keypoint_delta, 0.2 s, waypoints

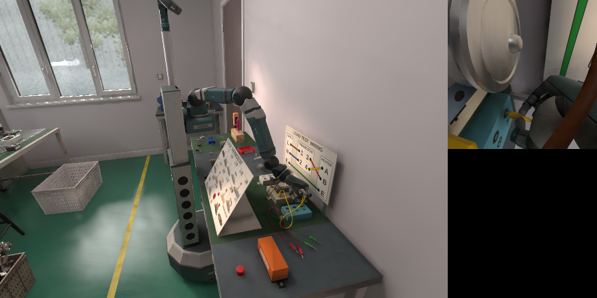R 339 635 790, 5 66 -75, 100 -6 2, 1, tips 17 34 107, 19 54 109, 7 45 63. Base. Camera 1491, -2 40 92, 100 4 0

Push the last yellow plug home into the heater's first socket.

R505496493496516515487517514t501509495i502489493m499500499 B500500500
